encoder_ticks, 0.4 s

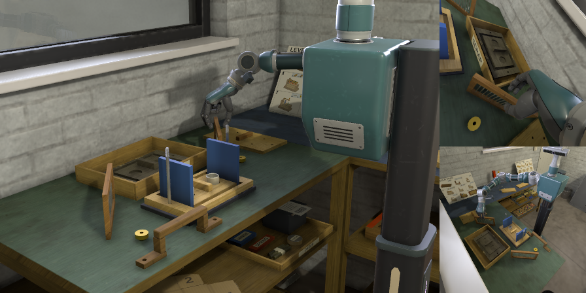R joints 67 67 -72 85 96 -51 -26, 592 -328 974, 1 0 -100, 80 60 1, 30, tips 15 24 124, 24 69 125, 6 69 125, -10 41 66, -21 39 59. Torso joints 749. Base. Camera -316 1100 1486, 50 -80 -33, -85 -53 -1
2808,2809,1234,3013,3142,1464,1753,30,15,24,124,24,69,125,6,69,125,-10,41,66,-21,39,59,749,0,0,2048

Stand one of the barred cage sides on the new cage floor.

2801,2808,1234,3011,3141,1471,1750,23,15,26,124,24,67,125,6,66,125,-10,40,66,-20,39,59,749,0,0,2048
